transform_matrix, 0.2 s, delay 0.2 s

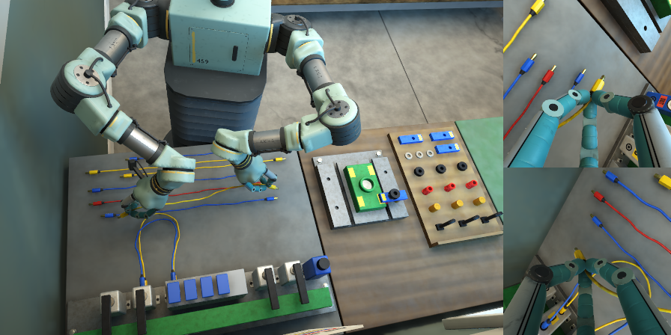R 551 -190 129, 20 -54 -82, -28 77 -57, 2, tips 0 -11 146, 6 2 148, -9 2 148. L 432 176 115, 6 52 -85, 11 85 52, 4, tips 0 15 145, 7 0 149, -8 0 149. Base. Camera 870 22 1134, -43 10 -90, -4 99 13
right matrix: -0.940 -0.280 0.197 0.551 -0.342 0.771 -0.536 -0.190 -0.001 -0.571 -0.821 0.129; gripper: 0.002; thumb: 0.000 -0.011 0.146; index: 0.006 0.002 0.148; middle: -0.009 0.002 0.148
left matrix: -0.992 0.111 0.056 0.432 0.124 0.846 0.518 0.176 0.010 0.521 -0.854 0.115; gripper: 0.004; thumb: 0.000 0.015 0.145; index: 0.007 0.000 0.149; middle: -0.008 0.000 0.149
base: 0.000 0.000 0.000

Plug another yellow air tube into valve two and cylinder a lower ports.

right matrix: -0.822 -0.445 0.354 0.572 -0.568 0.675 -0.471 -0.095 -0.030 -0.588 -0.808 0.116; gripper: 0.000; thumb: 0.000 -0.006 0.143; index: -0.006 -0.003 0.141; middle: 0.004 -0.003 0.142
left matrix: -0.915 0.338 0.221 0.455 0.403 0.787 0.467 0.211 -0.016 0.517 -0.856 0.111; gripper: 0.003; thumb: 0.000 0.014 0.144; index: -0.006 0.003 0.142; middle: 0.006 0.004 0.142
